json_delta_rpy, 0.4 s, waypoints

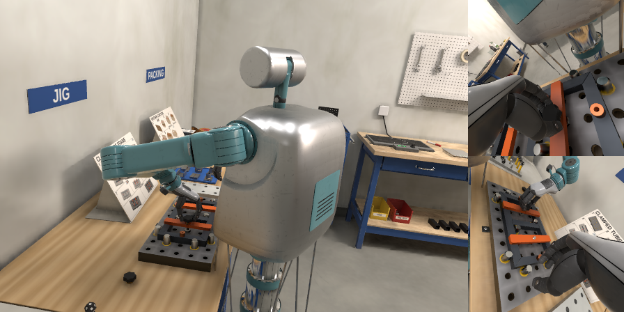R 381 -220 168, 0 0 -100, 34 94 0, 27, tips 15 26 124, 24 68 125, 6 68 125. L 319 62 96, 0 -1 -100, 55 84 -1, 31, tips 19 -23 124, 24 -70 125, 5 -68 125. Base. Camera -491 939 733, 55 -77 -30, -79 -60 10

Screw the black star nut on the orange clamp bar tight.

{"right": {"position": {"x": 0.0, "y": -0.1, "z": -0.1}, "thumb": {"thumb_x": 0.1, "thumb_y": -0.3, "thumb_z": 0.0}, "index": {"index_x": 0.0, "index_y": 0.1, "index_z": 0.0}, "middle": {"middle_x": 0.0, "middle_y": -0.5, "middle_z": 0.0}}, "left": {"position": {"x": -0.1, "y": -0.1, "z": 0.1}, "rotation": {"roll": 0.0, "pitch": -0.1, "yaw": -0.5}, "grip": 0.37, "thumb": {"thumb_x": -0.3, "thumb_y": 2.9, "thumb_z": 0.3}, "index": {"index_x": -0.2, "index_y": -3.0, "index_z": 0.2}, "middle": {"middle_x": 0.2, "middle_y": -3.0, "middle_z": 0.3}}, "base": {"forward": 0.2, "left": 0.0, "turn_left": 0.0}}
